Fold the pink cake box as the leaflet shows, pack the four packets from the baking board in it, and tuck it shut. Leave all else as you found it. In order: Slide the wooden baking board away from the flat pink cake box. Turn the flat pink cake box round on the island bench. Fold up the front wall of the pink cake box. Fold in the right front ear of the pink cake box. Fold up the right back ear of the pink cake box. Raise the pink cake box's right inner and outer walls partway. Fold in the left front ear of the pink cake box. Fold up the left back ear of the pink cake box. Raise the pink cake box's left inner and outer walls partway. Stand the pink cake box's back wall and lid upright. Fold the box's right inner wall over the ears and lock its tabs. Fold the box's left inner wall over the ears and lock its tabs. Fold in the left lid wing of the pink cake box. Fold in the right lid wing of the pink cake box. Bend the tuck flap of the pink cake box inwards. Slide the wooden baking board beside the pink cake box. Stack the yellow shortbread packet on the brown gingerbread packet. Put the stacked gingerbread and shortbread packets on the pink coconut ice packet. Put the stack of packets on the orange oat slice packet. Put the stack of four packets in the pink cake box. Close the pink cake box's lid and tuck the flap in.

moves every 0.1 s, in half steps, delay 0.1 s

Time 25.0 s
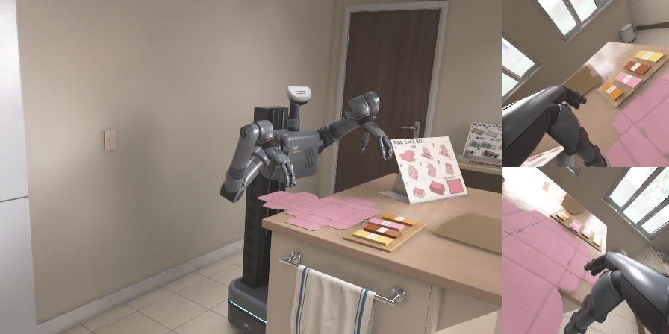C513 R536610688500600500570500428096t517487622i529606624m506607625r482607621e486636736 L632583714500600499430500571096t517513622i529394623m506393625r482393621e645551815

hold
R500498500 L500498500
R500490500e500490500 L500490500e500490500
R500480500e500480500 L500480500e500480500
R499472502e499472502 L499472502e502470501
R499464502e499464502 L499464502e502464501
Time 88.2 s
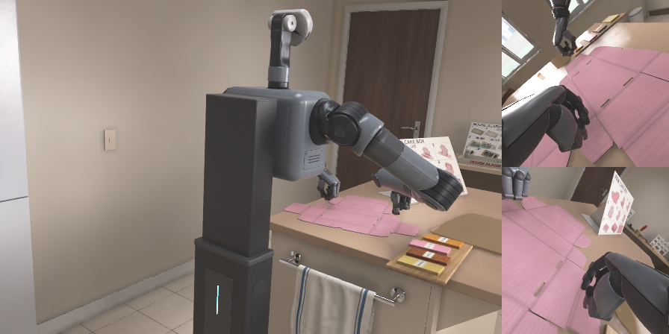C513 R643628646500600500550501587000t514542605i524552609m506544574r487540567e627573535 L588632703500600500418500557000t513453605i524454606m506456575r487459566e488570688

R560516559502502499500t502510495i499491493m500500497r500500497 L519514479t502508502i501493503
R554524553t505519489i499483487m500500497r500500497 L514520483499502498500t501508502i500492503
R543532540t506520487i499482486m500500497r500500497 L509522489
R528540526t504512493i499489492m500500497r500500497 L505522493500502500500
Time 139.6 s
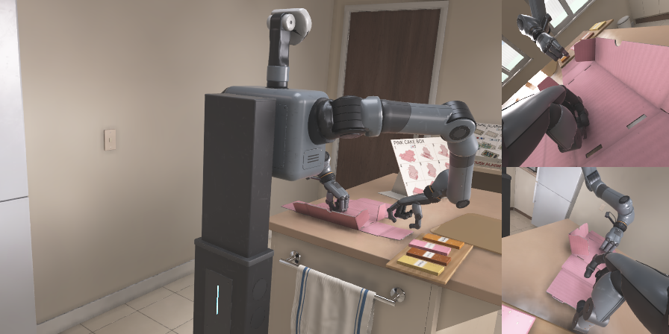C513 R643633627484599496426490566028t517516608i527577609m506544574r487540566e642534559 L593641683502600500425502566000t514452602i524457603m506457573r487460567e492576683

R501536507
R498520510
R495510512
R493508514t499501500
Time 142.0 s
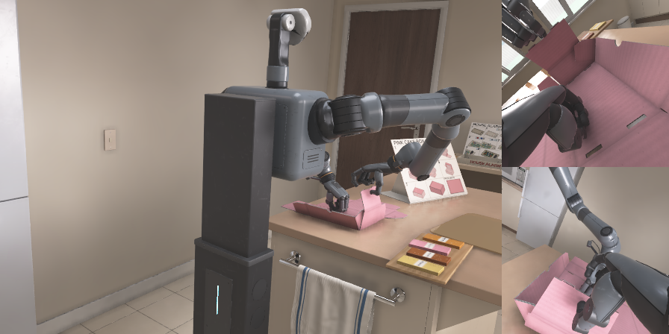C513 R609608657470595508429473565029t517515608i527578609m506544575r487540566e641525567 L593641683502600500425502566000t514452602i524457603m506457573r487460567e492576684

R483514526
R496508511503500503500
hold
R504504505
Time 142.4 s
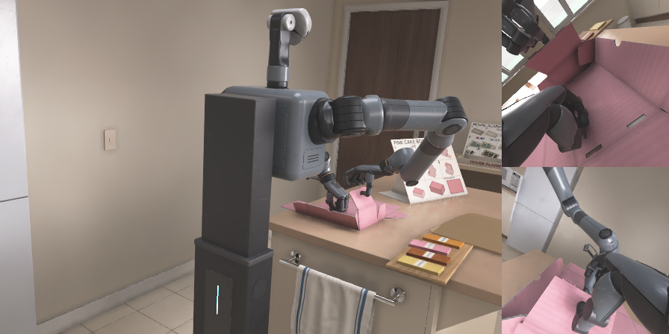C513 R605610660466593512432467565030t517514608i527578609m506544575r487540566e641528568 L593641683502600500425502566000t514452602i524457603m506457573r487460567e492576684

hold
Rt499500500
hold
R504506505
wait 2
R522502492491498492500
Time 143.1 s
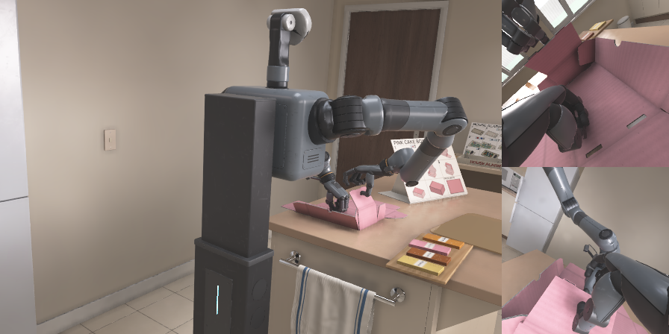C513 R605610660466593512432466565030t517514608i527578609m506544575r487540566e641528567 L593641683502600500425502566000t514452602i524457603m506457573r487460567e492576684

R537498476483496483500
R546494471482496479500t501500500
R546496468483496480500
R552496465
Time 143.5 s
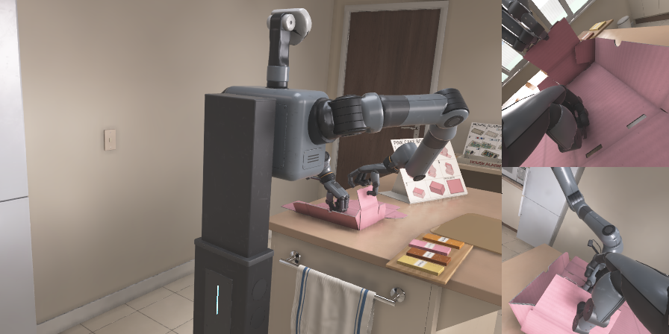C513 R611609655476597503428480566030t517514608i527578609m506544575r487540566e640521567 L593641683502600500425502566000t514452602i524457603m506457573r487460567e492576684

R558498460496500498500
R561504458
R555504463499502498500
R522484486497510497500
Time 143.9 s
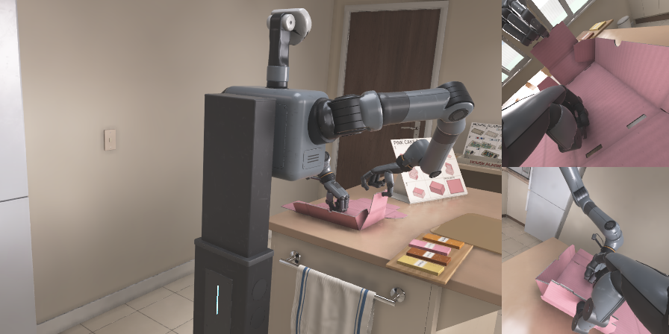C513 R622608645480598499426486566030t517514608i527578609m506544575r487540566e640518561 L593641683502600500425502566000t514452602i524457603m506457573r487460567e492576684

R488462513496520493500t500503500i500497500
R471462528496528490500t500501500i499491500
R467474532496532490500i499488500
R467484532496532490500t500501500i500494500
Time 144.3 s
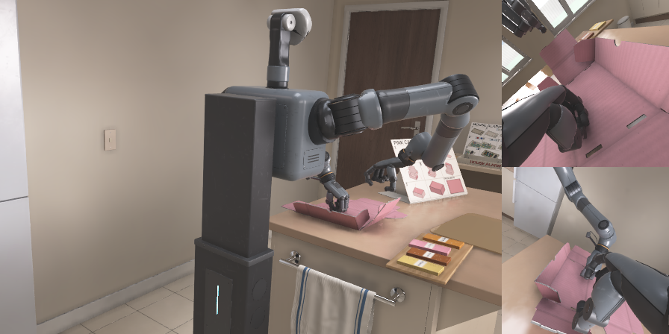C513 R621601645486599500438491578026t518516608i526572609m506544575r487540566e639510555 L593641683502600500425502566000t514452602i524457603m506457573r487460567e492576684

R468486530496532490500t500509498i500497498m500500499r500500499
R468490530496532490500t500502500i500498500m500500501r500500501
R467492532496532490500t500506500i500496500m500500501
R465494530496532490500r500500501
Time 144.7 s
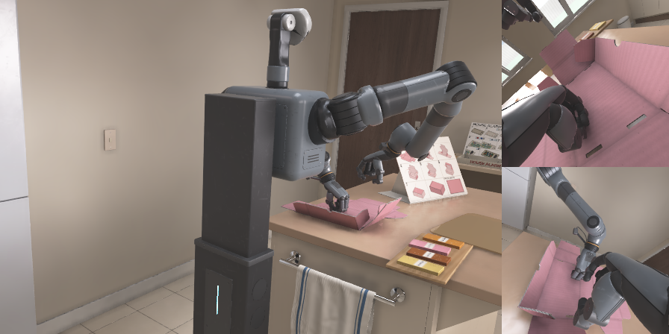C513 R613597651494600501459497591018t517520607i526567608m506544575r487540567e635500560 L593641683502600500425502566000t514452602i524457603m506457573r487460567e492576684

R471496528496530490500
R484500519498520494500t500504500
Rt500504500m500500499
hold
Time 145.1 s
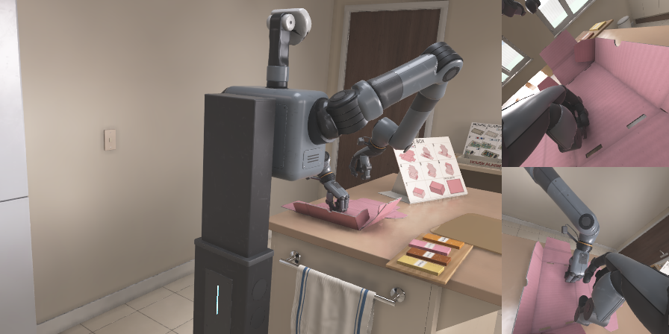C513 R607596655500600500475500597013t518525608i526564608m506544575r487540567e630492567 L593641683502600500425502566000t514452602i524457603m506457573r487460567e492576684

Rt500507497i499492497m500500498r500500498
Rt500501500i500500501m500501500r500500499
Rt500503499i500497499m500500499
R505502506t499498501i500504501m500500501r500500501
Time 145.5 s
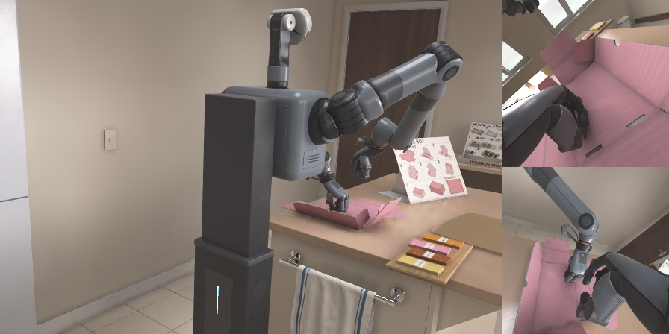C513 R607596655500600500476500597005t518530606i525560607m506544574r487540566e630492567 L593641683502600500425502566000t514452602i524457603m506457573r487460567e492576684

Ri500503501
Rt500498501
hold
R505504506
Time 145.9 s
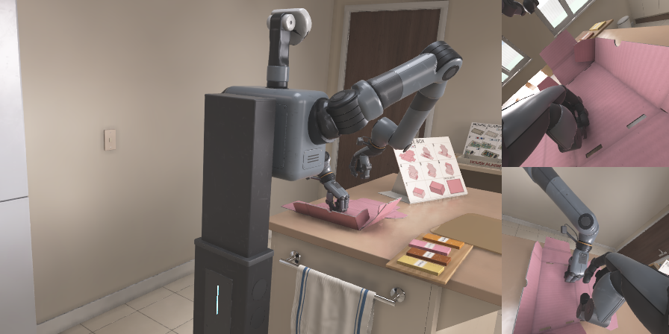C513 R607595655500600500475500597009t517528608i526564609m506544575r487540567e630492567 L593641683502600500425502566000t514452602i524457603m506457573r487460567e492576684

hold
R505522506t500505500i500495500
R505552506
R505574506i500495500
R505580506t500502500i500495500
